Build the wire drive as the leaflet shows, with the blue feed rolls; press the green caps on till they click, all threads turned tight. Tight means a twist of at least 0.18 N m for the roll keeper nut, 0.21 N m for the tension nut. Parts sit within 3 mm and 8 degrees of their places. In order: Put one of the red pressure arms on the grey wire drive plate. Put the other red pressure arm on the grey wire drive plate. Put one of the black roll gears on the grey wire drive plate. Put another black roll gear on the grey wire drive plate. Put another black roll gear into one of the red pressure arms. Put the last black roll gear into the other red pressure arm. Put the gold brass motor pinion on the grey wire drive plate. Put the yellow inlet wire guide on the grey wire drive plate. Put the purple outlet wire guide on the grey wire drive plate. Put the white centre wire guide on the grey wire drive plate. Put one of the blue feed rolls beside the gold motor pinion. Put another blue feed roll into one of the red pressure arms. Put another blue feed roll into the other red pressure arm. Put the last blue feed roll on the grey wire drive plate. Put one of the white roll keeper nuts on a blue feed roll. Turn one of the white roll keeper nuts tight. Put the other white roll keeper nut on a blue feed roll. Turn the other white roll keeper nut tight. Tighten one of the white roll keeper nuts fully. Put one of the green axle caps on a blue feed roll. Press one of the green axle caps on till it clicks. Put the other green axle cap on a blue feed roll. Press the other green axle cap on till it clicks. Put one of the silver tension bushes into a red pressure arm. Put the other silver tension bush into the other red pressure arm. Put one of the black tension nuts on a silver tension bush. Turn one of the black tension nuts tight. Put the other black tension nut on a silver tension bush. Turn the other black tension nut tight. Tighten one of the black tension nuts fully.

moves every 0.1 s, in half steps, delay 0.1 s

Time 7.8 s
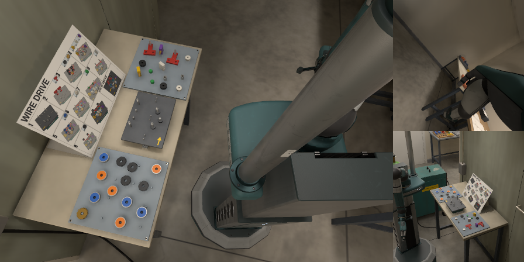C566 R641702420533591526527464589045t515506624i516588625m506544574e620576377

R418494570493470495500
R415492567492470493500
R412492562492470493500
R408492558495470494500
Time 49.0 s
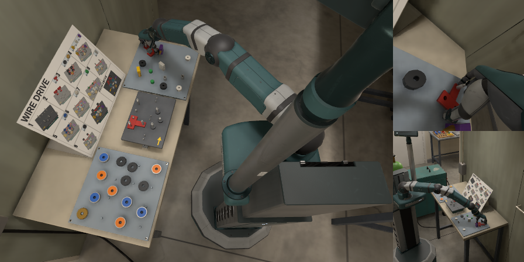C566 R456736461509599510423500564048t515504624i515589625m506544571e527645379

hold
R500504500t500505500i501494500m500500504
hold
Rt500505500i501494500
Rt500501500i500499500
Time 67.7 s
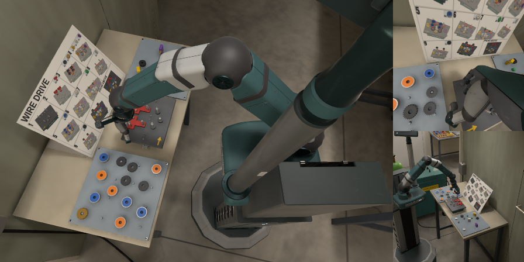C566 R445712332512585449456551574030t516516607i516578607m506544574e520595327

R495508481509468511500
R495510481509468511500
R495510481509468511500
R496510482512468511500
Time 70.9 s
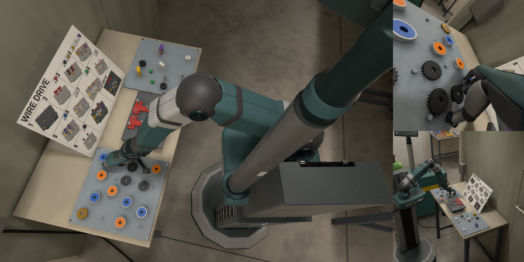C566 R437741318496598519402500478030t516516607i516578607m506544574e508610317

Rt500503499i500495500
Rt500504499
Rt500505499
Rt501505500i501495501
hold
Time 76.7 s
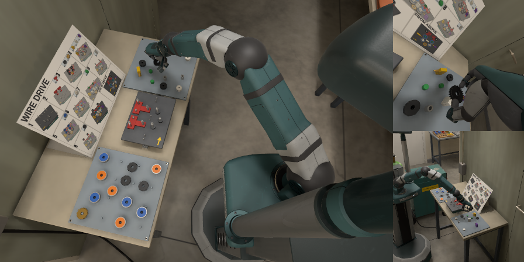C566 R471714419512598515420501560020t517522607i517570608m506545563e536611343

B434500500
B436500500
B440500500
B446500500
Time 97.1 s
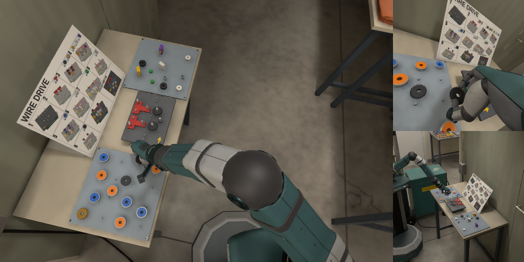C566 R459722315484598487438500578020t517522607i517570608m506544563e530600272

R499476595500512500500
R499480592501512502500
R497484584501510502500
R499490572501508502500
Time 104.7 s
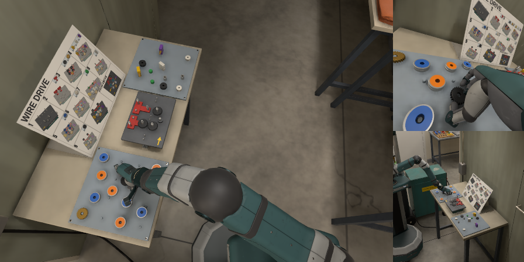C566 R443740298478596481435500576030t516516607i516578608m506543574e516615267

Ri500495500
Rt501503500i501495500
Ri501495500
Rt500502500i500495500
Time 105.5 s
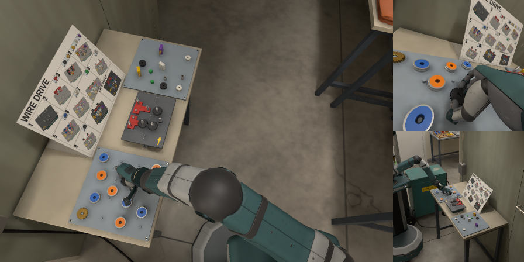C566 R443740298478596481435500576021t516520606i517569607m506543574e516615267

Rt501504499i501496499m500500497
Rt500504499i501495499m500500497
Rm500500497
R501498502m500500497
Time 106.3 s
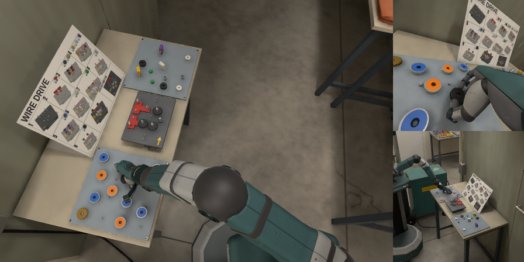C566 R443736299477596481436500577020t517522607i517570608m506543567e517612267

R520454576500514500500m500501500
R521456588500516500500t500502498i501495498
R524458591500516500500t500503499
R525460593500516500500i501494498m500500499
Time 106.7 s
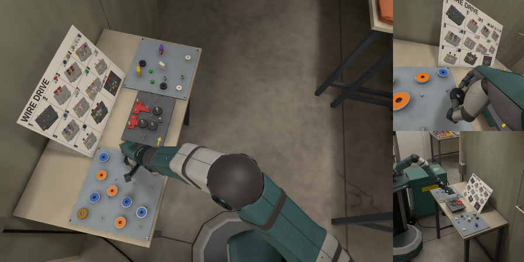C566 R448725317475595484445500583020t517522607i517570608m506544565e524607271

R525462595500516500500m500500498
R526464597502514499500t500503498
R527468598502514499500i501495498
R527472598500514500500
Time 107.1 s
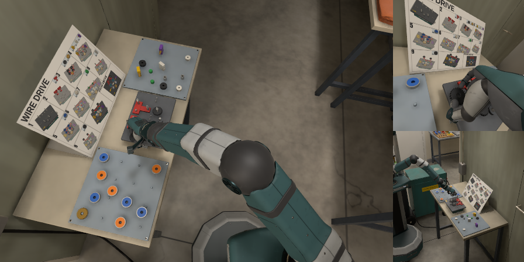C566 R453717338474596487455500589020t517522607i517569608m506544563e529606278

R527476596500514500500
R526480594501514502500
R526488587501512502500
R521498575500510500500
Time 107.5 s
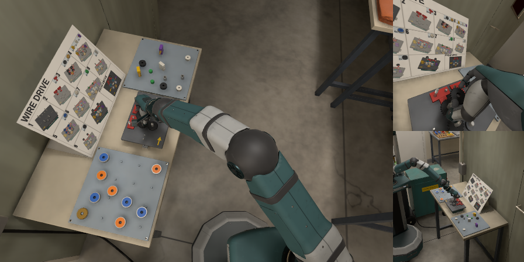C566 R458712359472595489465500594020t517522607i517570608m506544563e533610285

R515514554500506500500
R510522535503504500500
R506516518
hold
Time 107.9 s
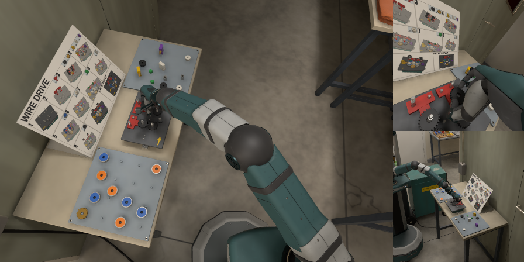C566 R460715369472596491469500595020t517522607i517570608m506544563e534617290

hold
hold
hold
R503500500500504503500
R504500502499506506500
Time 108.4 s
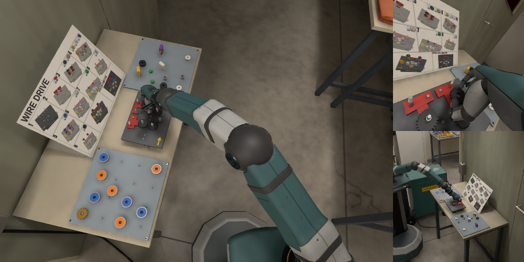C566 R460716369472596491469499595020t517522607i517570608m506544563e534618291

R504504502501504504500
R501508502
R500510500
R500510500
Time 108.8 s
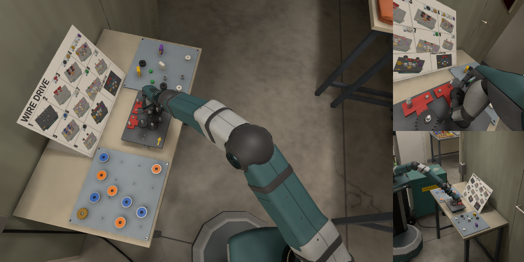C566 R461717370469595492472498596020t517522607i517570608m506544563e534618291

R500510500
R500510500
R502510499
R502510499
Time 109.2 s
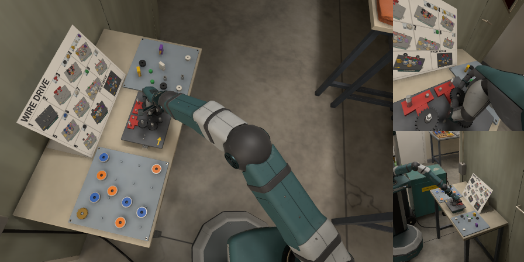C566 R461719370469595492472498596020t517522607i517570608m506544563e534619292

R500510500
R500510500
R500510500
R500510500
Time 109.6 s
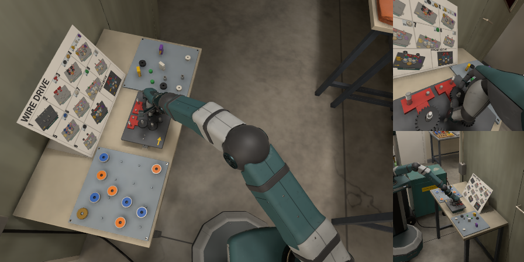C566 R461721370469595492472498596020t517522607i517570608m506544563e533621292

R501510502
R503510500
R502508499
R500508500
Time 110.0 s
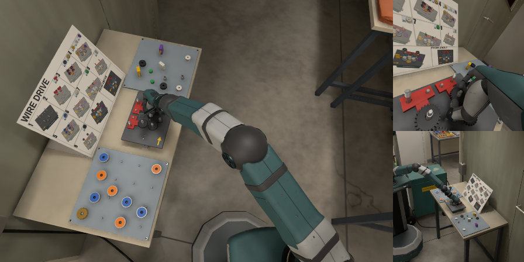C566 R461724370469595492472498596020t517522607i517570608m506544563e533622293

R500506500
hold
hold
Rt499502499i500496498
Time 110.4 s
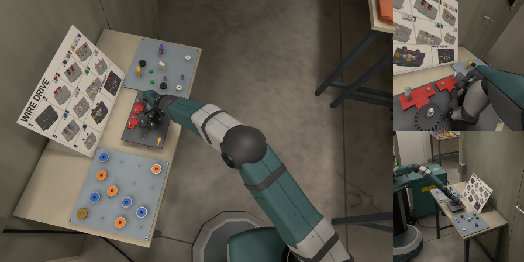C566 R461725370469595492472498596020t517522607i517570608m506544563e533623293

Rt500501500i500498500
Rt500499500i500501500
Rt500496500i500503500
Rt499495500i500505500
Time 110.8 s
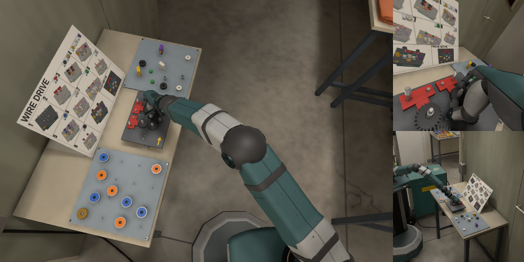C566 R461725370469595492472498596021t517521607i517570608m506544563e533623293

Rt499497500i499506500m500499503
Ri499503500m500500506
Rm500500506
Ri500500499m500500506
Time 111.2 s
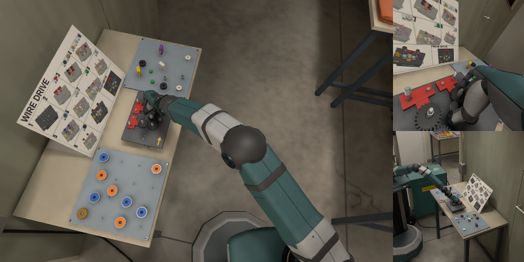C566 R461725370469595492472498596027t516518607i516576608m506544566e533623293

Rm500500505
Rm500500504
hold
hold
R498480494502498499500t500498500i499502500
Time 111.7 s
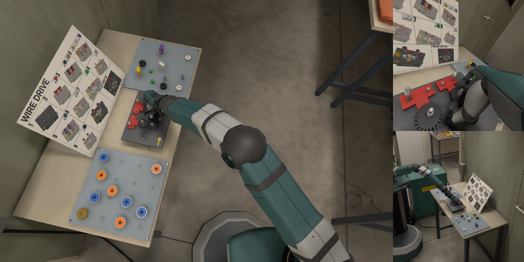C566 R461725370469595492472498596027t516518607i516576607m506544573e533623293

R493462485500494497500
R483458465502490496500
R471464441502484496500i500501500
R461472421502480493500
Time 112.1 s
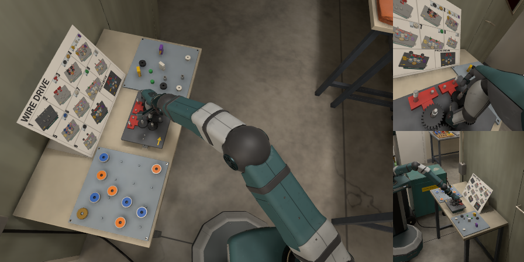C566 R459719366471595492467498595030t516516607i516577607m506544574e533618290

R456480412502478493500
R453490409502476493500
R451496406502476493500
R450500405503476495500
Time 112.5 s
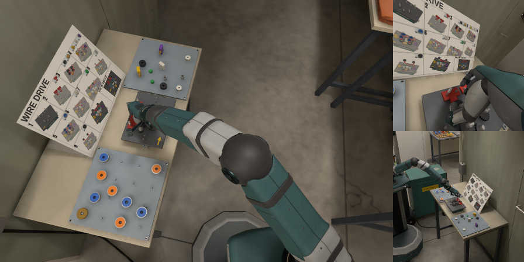C566 R450714348477597490452498588030t516516607i516578607m506544574e530610282

R450502405503474495500
R453506405503474495500
R453508405503476495500
R451510406503476495500
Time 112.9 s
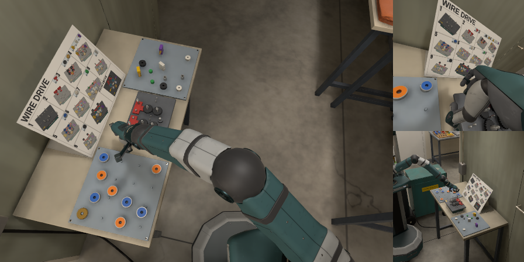C566 R442715330483598489438498578030t516516607i516578607m506544574e525608274

R453512405503474495500
R453512405503474495500
R453514405503474495500
R454518406505474496500
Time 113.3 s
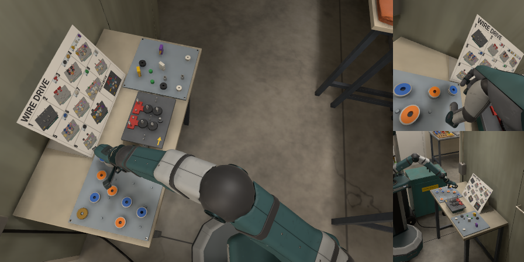C566 R430718307490599490422498563030t516516607i516578607m506544574e519609265

R452518408505474496500
R452520408505476496500
R456522410505476496500
R462522420505478496500
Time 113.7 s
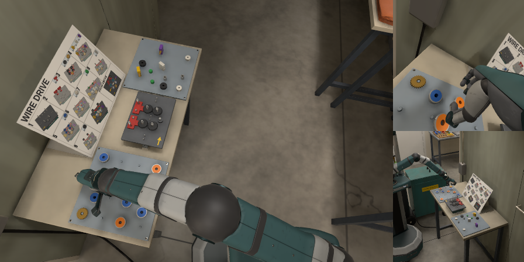C566 R420722287495600492411499546030t516516607i516578607m506544574e513613257

R467522432503482498500
R473524447503486500500
R483524462503490500500
R491514479
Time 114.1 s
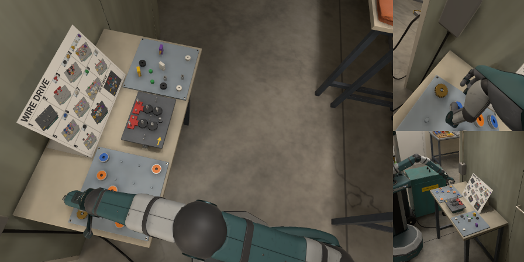C566 R414727274498600495406500534030t516516607i516578607m506544574e508618251

R497504492
R500498497500500500500
hold
R499502498
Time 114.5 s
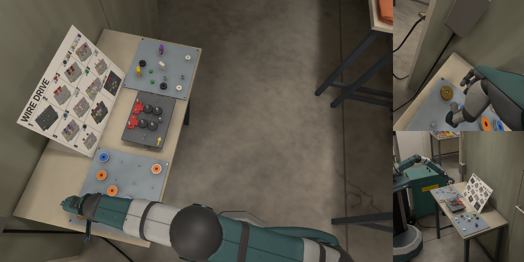C566 R412729270498600495405500531030t516516607i516578607m506544574e507620250

R492518496
R488536494500498500500
R488542492
R487536490
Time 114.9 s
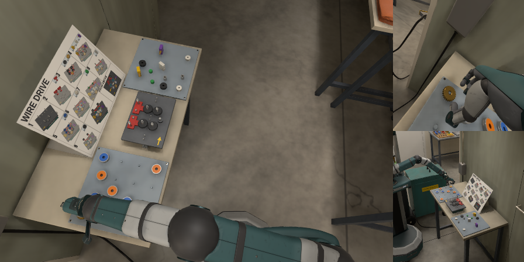C566 R411733269499600495405500530030t516516607i516578607m506544574e505624250

R489526493
R492520496500498500500
R496512498
hold
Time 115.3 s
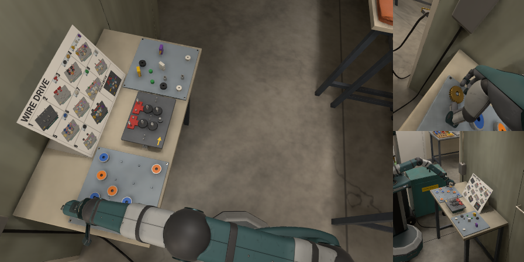C566 R408740268499600495404500529030t516516607i516578607m506544574e503631250

hold
Rt501504499i501495500
Rt501505499
Ri500495500
Rt500504500i500495500
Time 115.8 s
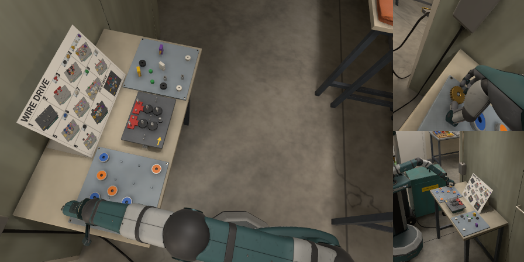C566 R408740268499600495404500529026t517518606i517574607m506544574e503631250

Ri500495500
Ri500495500
Rt500499500i500499500
Rt500501499i500498499m500500498
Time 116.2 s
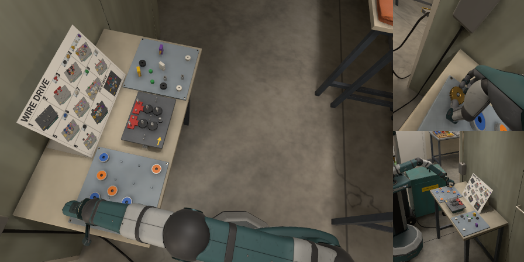C566 R408740268499600495404500529021t516521607i517570608m506544574e503631250

Rt500502499i500497499m500500497
Rm500500497
Rt500504499i501495499m500500497
Rm500500497
Rm500500497
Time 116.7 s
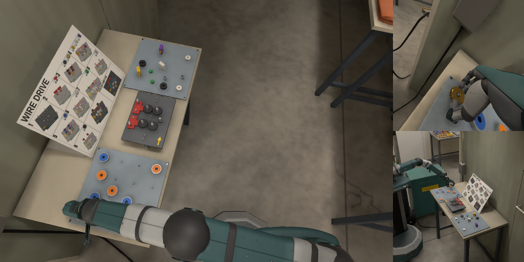C566 R408740268499600495404500529021t517521607i517570608m506544570e503631250

R502498499m500500497
R502482499
R506466498m500500497
R527456492t500502499m500500497
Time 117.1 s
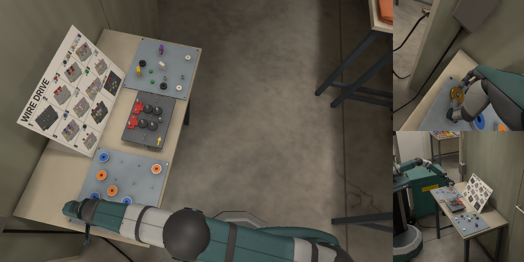C566 R408739267499600495404500529020t517522607i517570608m506544567e503630250

R550458483t500501499i500496498
R568462477m500500501
R581466474500498500500m500500502
R587468472t500502499
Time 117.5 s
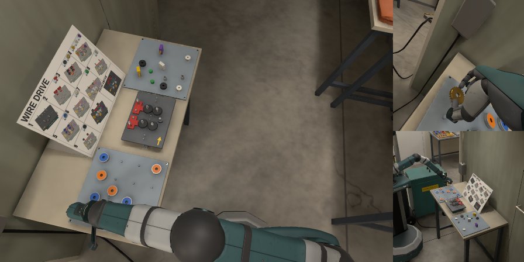C566 R418730264498600495404500529020t517522607i517570608m506544564e509616248

R589472470i501496499
R588474469499498498500t500503499i501495499m500500499
R588476469i501495498m500501498
R590478469500498497500
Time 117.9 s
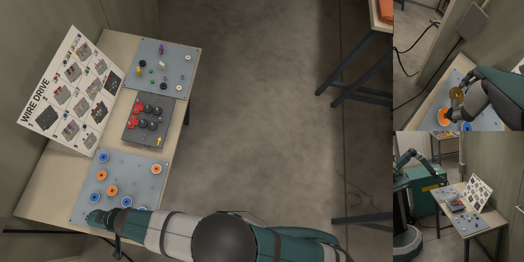C566 R437724258498600495404499528020t517522607i517570608m506544566e518600245

R590478469500496497500m500501498
R588478469
R588480469499498498500
R582482471500498500500
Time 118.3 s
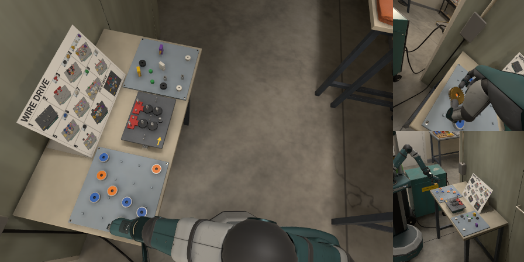C566 R457719252498600495403500526021t517522607i517570608m506545563e528589242

R574484474500496500500
R564486477
R549488481
R527494489
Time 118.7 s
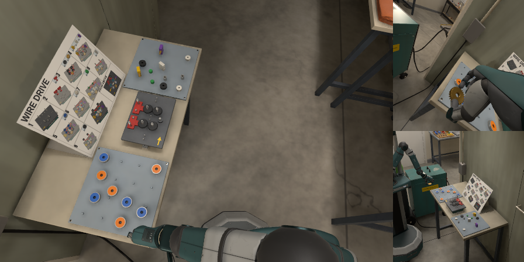C566 R472715247498600496403499524021t517522607i517570608m506545563e537582239

hold
hold
R500500500500500497500
hold
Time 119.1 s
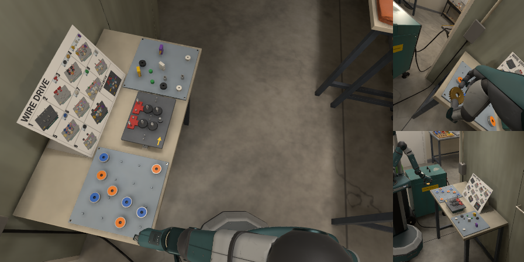C566 R477714245498600495403499524021t517522607i517570608m506545563e539580238

hold
hold
B504500500
B512500500
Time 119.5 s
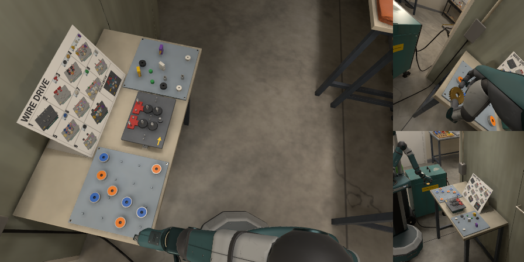C566 R477714245499600495403501524021t517522607i517570608m506545563e539580238

B522500500
B531500500
B538500500
B545500500
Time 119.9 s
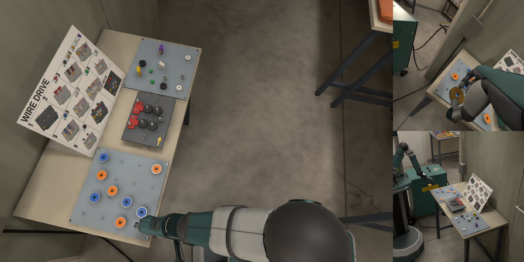C566 R477714256499600495403500524021t517522607i517570608m506545563e539580247

B551500500
B557500500
B562500500
B565500500
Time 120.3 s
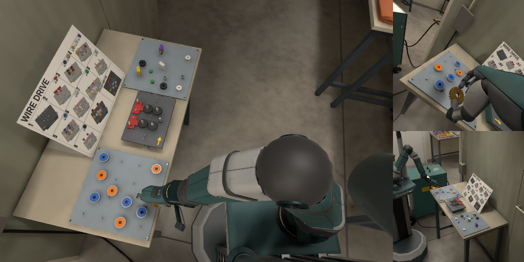C566 R477714279499600495403500524021t517522607i517570608m506545563e538580270

B567500500
B569500500
B569500500
B567500500
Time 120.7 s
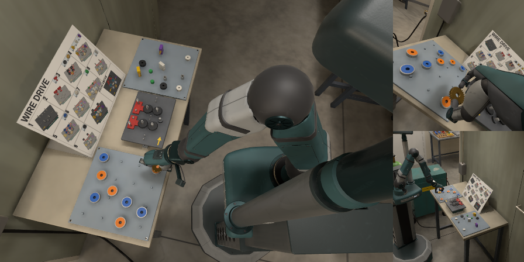C566 R476714309499600495403500524021t517522607i517570608m506545563e538580299

B565500500
B561500500
B557500500
B551500500
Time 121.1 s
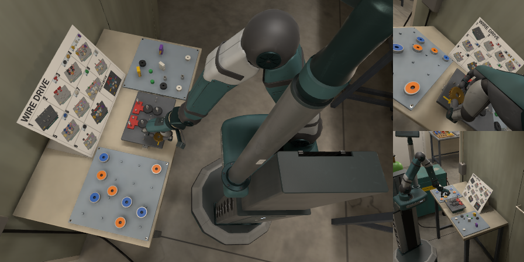C566 R476714338499600495403500524021t517522607i517570608m506545563e538580328

B544500500
B536500500
B529500500
B521500500
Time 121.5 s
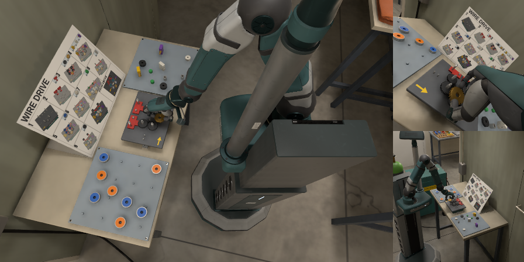C566 R476714356499600495403501524021t517522607i517570608m506545563e537580348

B512500500
hold
hold
hold
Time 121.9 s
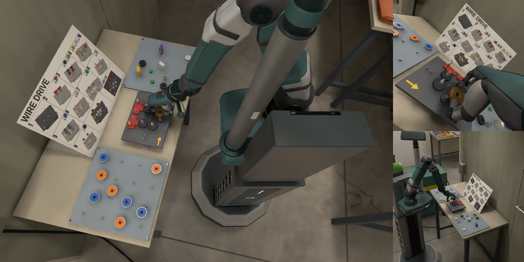C566 R475714360499600495403500524021t517522607i517570608m506545563e537580354

hold
R499518486500496500500
R495534471500492500500
R495526478
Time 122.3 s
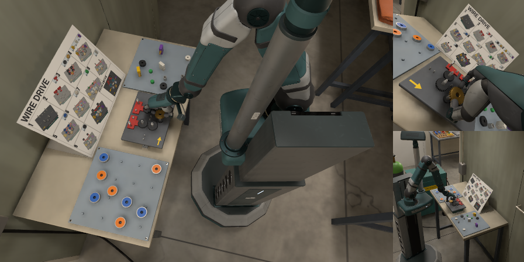C566 R475717358500600495402501522021t517522607i517570608m506545563e536581354

hold
R502500499t499503498
hold
hold
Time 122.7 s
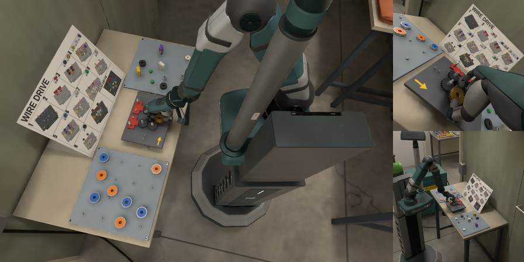C566 R475719356499600495402500520021t517522607i517570608m506545563e532583353

R501500504497504500500
R500502510494510499500
R499502511494510499500
R499502506
